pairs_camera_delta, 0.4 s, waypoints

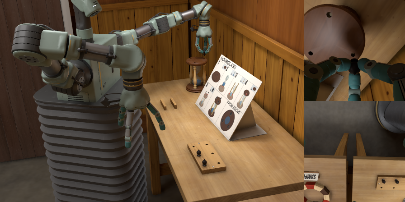R -46 93 1221, 6 91 42, 29 -42 86, 142, tips 0 -82 147, 71 41 147, -71 41 147. L 302 -289 2222, 6 91 42, 28 -42 86, 11, tips 0 14 146, 12 -7 146, -12 -6 146. Base. Camera 1710, -6 -91 -42

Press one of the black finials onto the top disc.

R: position x=+0 y=+0 z=+0 | L: position x=+0 y=+1 z=-2 grip=-11 thumb thumb_x=+0 thumb_y=-18 thumb_z=-10 index index_x=-23 index_y=+11 index_z=-16 middle middle_x=+21 middle_y=+15 middle_z=-16 | base forward=+0 left=+0 turn_left=+0.0
